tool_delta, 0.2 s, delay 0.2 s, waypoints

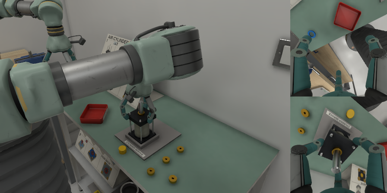R -29 448 644, 0 100 -1, -67 0 74, 83, tips 0 -49 147, 44 23 146, -43 22 146. L -343 343 820, 0 100 0, 70 0 -71, 142, tips 0 82 147, 71 -41 147, -71 -41 147. Base. Camera 566, -1 50 86, 100 3 0

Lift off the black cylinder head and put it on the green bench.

R500500470500500500485t500516498i472490494m528490494 L500500500500500500500 B500501500
